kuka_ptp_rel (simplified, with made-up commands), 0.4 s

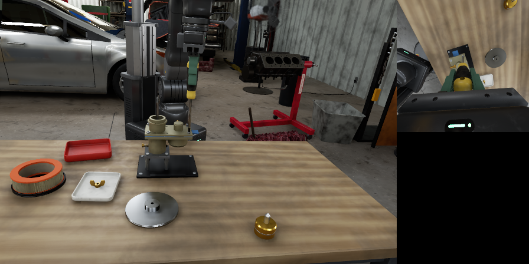R joints 32 17 74 0 89 -66, 400 -285 288, 0 1 -100, 57 -82 0, 32. Torso joints 385. Base. Camera 863 -846 439, -56 73 -39, 77 63 7

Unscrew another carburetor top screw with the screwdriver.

PTP_REL {A1 0.02, A2 -0.41, A3 0.48, A4 -0.05, A5 -0.34, A6 -49.13}
GRIP(21.8)
